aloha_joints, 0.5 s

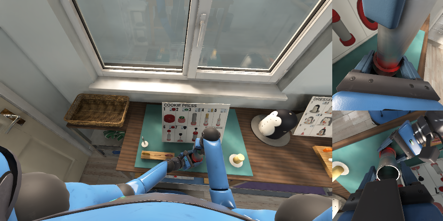R joints -7 -7 112 0 -105 -166, 389 -178 139, 0 0 -100, 12 99 0, 68. L joints -43 3 53 115 -22 54, 389 -178 31, 39 -84 -37, -90 -43 0, 71. Torso joints 816. Base. Camera 103 5 932, 58 4 -81, 7 -100 0
[-0.750, 0.058, 0.929, 2.012, -0.392, 0.951, 0.75, -0.122, -0.115, 1.949, 0.000, -1.836, -2.898, 0.72, 0.816, 0.000, 0.000, 0.000]

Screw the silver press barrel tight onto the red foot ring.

[-0.750, 0.059, 0.927, 2.012, -0.392, 0.951, 0.65, -0.122, -0.114, 1.950, 0.000, -1.838, -2.825, 0.47, 0.816, 0.000, 0.000, 0.000]
